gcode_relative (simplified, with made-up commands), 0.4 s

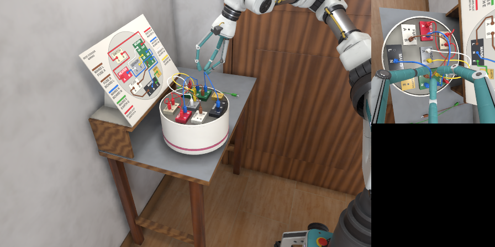R 621 -219 1043, 40 15 -90, 75 -62 23, 17, tips 0 -15 200, 13 7 200, -13 7 200. Base. Camera 339 714 1553, 29 -73 -61, -94 -32 -7

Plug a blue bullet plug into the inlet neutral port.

G91 G1 X8.7 Y-29.5 Z14.2 A2.1 B-0.2 C-4.5 S17.9
